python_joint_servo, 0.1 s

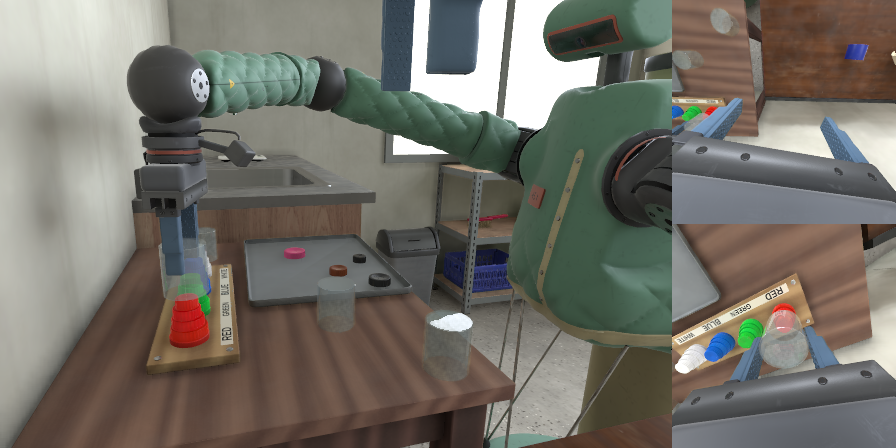R joints 109 1 -102 76 -69 84 -108, 782 254 130, 0 0 -100, 0 100 0, 57. L joints 135 78 -102 112 112 -116 38, 558 522 334, 0 0 -100, 0 100 0, 110. Torso joints 468. Camera 621 776 301, -7 -97 -24, -100 6 1
right.servo_j([1.897, 0.015, -1.775, 1.323, -1.210, 1.461, -1.885])
right.gripper.move(0.057)
left.servo_j([2.357, 1.361, -1.772, 1.960, 1.951, -2.024, 0.669])
left.gripper.move(0.110)
torso.move(0.468)

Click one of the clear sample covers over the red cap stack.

right.servo_j([1.887, 0.014, -1.780, 1.326, -1.218, 1.452, -1.883])
right.gripper.move(0.043)
